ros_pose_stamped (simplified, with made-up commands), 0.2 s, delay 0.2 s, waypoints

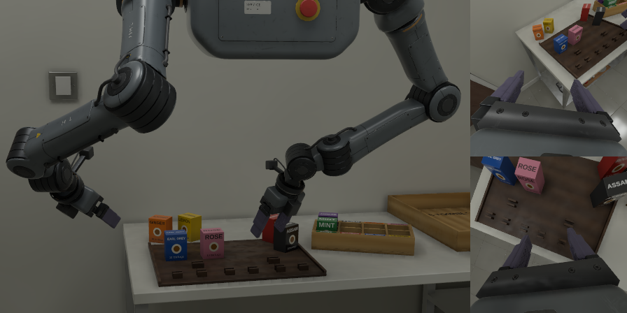R 237 -53 122, 41 28 -87, 56 -83 -1, 72. L 146 357 199, 74 -37 -56, -59 -75 -30, 94. Base. Camera -1323 259 568, 98 -14 -17, -14 -99 1
right_pose: {position: {x: 0.2367, y: -0.0535, z: 0.1216}, orientation: {x: -0.926, y: -0.280, z: -0.243, w: 0.076}}
right_gripper: {position: 0.0719}
left_pose: {position: {x: 0.1457, y: 0.3572, z: 0.1990}, orientation: {x: 0.808, y: -0.354, z: 0.470, w: 0.023}}
left_gripper: {position: 0.0940}
base: {forward: 0.0000, left: 0.0000, turn_left: 0.000}

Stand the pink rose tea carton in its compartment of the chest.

right_pose: {position: {x: 0.2371, y: -0.0540, z: 0.1208}, orientation: {x: -0.925, y: -0.280, z: -0.244, w: 0.076}}
left_pose: {position: {x: 0.1461, y: 0.3572, z: 0.1992}, orientation: {x: 0.808, y: -0.354, z: 0.470, w: 0.023}}
base: {forward: 0.0633, left: 0.1058, turn_left: -0.194}
